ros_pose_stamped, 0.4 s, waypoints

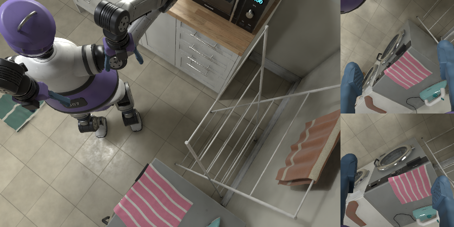R 303 56 1396, 0 0 -100, 0 100 0, 100. L 199 317 1407, 5 -7 -100, -11 99 -7, 100. Camera 609 413 2104, -28 4 -96, 17 99 -1
right_pose: {position: {x: 0.3030, y: 0.0564, z: 1.3961}, orientation: {x: 0.000, y: 1.000, z: 0.001, w: 0.000}}
right_gripper: {position: 0.1000}
left_pose: {position: {x: 0.1995, y: 0.3171, z: 1.4066}, orientation: {x: -0.057, y: 0.998, z: -0.035, w: 0.023}}
left_gripper: {position: 0.1000}

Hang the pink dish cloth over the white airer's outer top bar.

right_pose: {position: {x: 0.3032, y: 0.0569, z: 1.3961}, orientation: {x: 0.000, y: 1.000, z: 0.001, w: 0.000}}
left_pose: {position: {x: 0.2500, y: 0.4212, z: 1.3156}, orientation: {x: -0.119, y: 0.990, z: -0.076, w: 0.024}}
